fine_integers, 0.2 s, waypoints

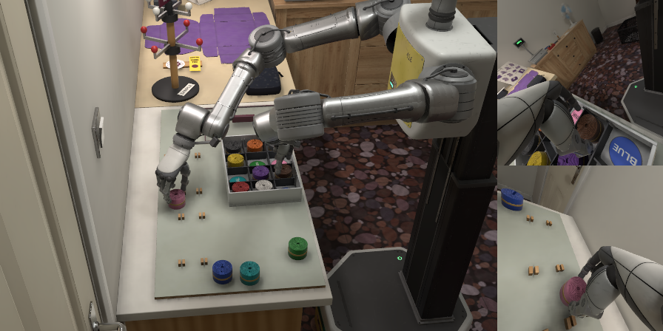R 769 36 53, 0 0 -100, 70 72 0, 32, tips 13 16 134, 17 81 136, 7 47 80, -11 43 71. L 434 -50 77, 0 0 -100, 48 88 0, 43, tips 12 -9 134, 16 -89 136, 7 -47 73, -11 -45 65. Base. Camera 698 1384 1217, -8 -78 -62, -99 10 0
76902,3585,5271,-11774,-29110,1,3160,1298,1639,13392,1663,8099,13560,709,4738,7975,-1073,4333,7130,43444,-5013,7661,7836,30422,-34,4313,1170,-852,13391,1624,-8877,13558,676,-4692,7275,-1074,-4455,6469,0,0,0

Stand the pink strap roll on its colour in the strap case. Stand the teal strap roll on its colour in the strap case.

76909,3621,5252,-11770,-29111,-8,1576,1399,3294,13141,1861,6372,13250,709,4738,7578,-1073,4334,6885,44354,-2507,9156,6578,30741,-29,4164,1222,-1070,13392,1627,-8973,13555,676,-4699,7864,-1075,-4335,7030,-3,-3,-3
